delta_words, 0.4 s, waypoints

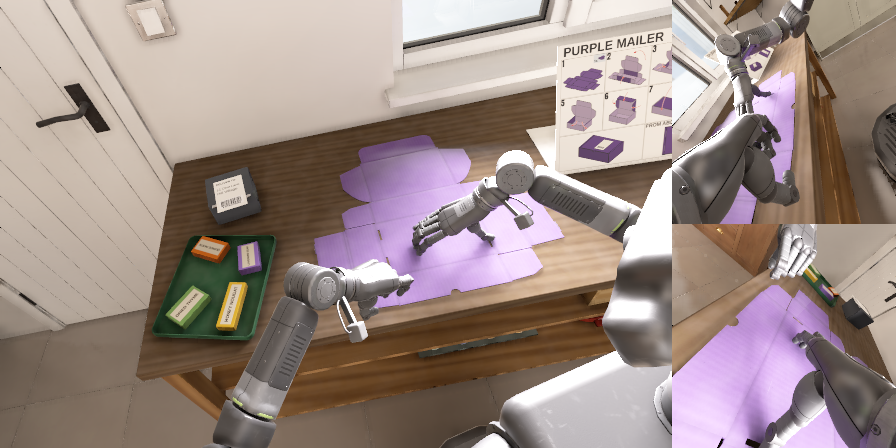R 165 773 562, -2 100 1, -99 -2 -13, 96, tips 15 -36 106, 22 129 107, 2 131 108, -13 131 105, -31 125 83. L 4 737 409, 13 99 8, -85 15 -50, 29, tips 16 -16 107, 16 -77 108, 6 -44 75, -10 -40 66, -22 -39 60. Base. Camera 770, -11 75 65, 99 14 0

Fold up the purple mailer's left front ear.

R right 20 down 13 near 11 ccw 11 tipright 1t499502502i500500500m505487506l500500500 L left 1 away 1 close 1t500500499i500500500m501500500r500500500l500500500 B500500500
